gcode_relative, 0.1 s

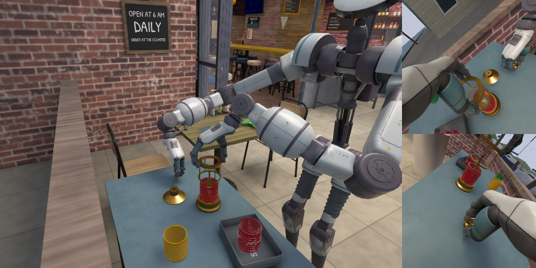R 701 -352 43, 1 1 -100, 21 98 2, 18, tips 21 38 153, 33 75 155, 9 77 154. L 672 -114 220, 0 0 -100, -96 28 0, 88, tips 22 -4 153, 34 -113 155, 9 -112 154. Camera 1137 555 694, -49 -77 -41, -85 53 2

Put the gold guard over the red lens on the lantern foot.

T1 G91 G1 X0.0 Y0.0 Z0.0 A0.0 B0.0 C0.0 S2.9
T2 G91 G1 X0.1 Y0.0 Z-4.8 A0.0 B0.0 C0.0 S72.6
